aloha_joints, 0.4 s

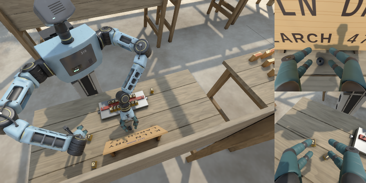R joints 103 45 -122 88 -57 100 121, 382 -268 995, -63 -2 -77, -7 100 3, 40, tips 19 -28 131, 19 28 131, -19 28 131, -19 -28 131. L joints 95 20 -120 97 -125 45 -16, 545 3 926, 50 -23 -84, -41 -91 0, 43, tips 19 30 131, 19 -29 131, -19 -29 131, -19 30 131. Torso joints 757. Base. Camera 797 -151 1791, -41 36 -84, 68 74 -1
[1.665, 0.346, -2.095, 1.691, -2.178, 0.787, -0.283, 0.38, 0.019, 0.030, 0.131, 0.019, -0.029, 0.131, -0.019, -0.029, 0.131, -0.019, 0.030, 0.131, 1.802, 0.794, -2.138, 1.537, -0.993, 1.747, 2.110, 0.36, 0.019, -0.028, 0.131, 0.019, 0.028, 0.131, -0.019, 0.028, 0.131, -0.019, -0.028, 0.131, 0.757, 0.000, 0.000, 0.000]

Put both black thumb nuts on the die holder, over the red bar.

[1.658, 0.343, -2.098, 1.687, -2.188, 0.786, -0.276, 0.38, 0.019, 0.030, 0.131, 0.019, -0.029, 0.131, -0.019, -0.029, 0.131, -0.019, 0.029, 0.132, 1.814, 0.512, -2.202, 1.500, -1.310, 1.829, 1.522, 0.36, 0.019, -0.028, 0.131, 0.019, 0.028, 0.131, -0.019, 0.028, 0.131, -0.019, -0.028, 0.131, 0.761, 0.000, 0.000, 0.000]
